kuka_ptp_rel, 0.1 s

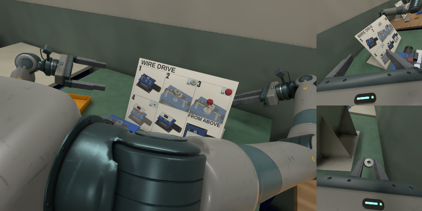R joints 49 49 -21 52 -76 91 -80, 709 -478 963, 31 78 -55, 93 -38 0, 36. L joints 27 23 -7 122 -104 76 -35, 597 89 1074, 40 -87 -30, -91 -35 -21, 128. Torso joints 725. Base. Camera -47 -266 1445, 79 15 -60, 20 -98 2

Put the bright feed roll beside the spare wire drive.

R: PTP_REL {A1 -1.37, A2 2.06, A3 0.95, A4 1.70, A5 1.45, A6 0.81, A7 0.50}
R: GRIP(0.3)
